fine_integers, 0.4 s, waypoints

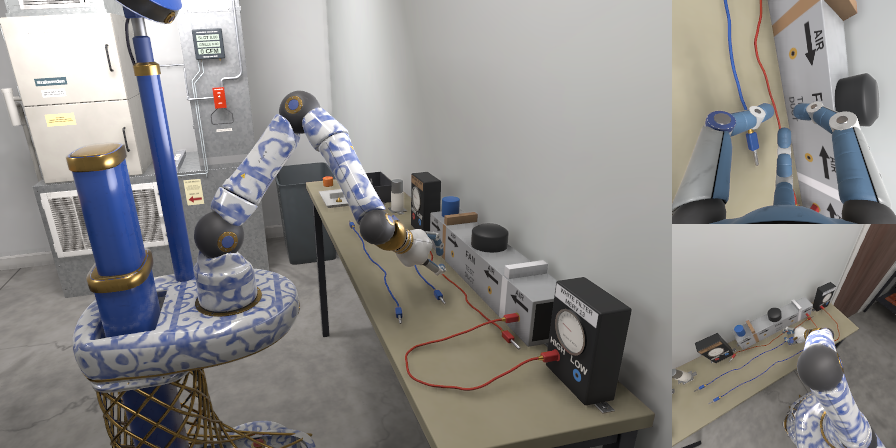R 572 -38 86, 69 42 -59, 70 -59 41, 28, tips 0 -22 146, 18 10 146, -19 11 147. Base. Camera 165 -1058 610, 15 92 -36, 98 -18 -5
57205,-3809,8638,-24036,-14263,-14187,2752,0,-2209,14645,1837,1048,14615,-1889,1137,14655,0,0,0

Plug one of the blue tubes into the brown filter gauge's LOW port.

56277,10857,8590,-20206,-17157,-13535,2727,0,-2198,14637,1863,1071,14627,-1875,1139,14659,15,-3,2
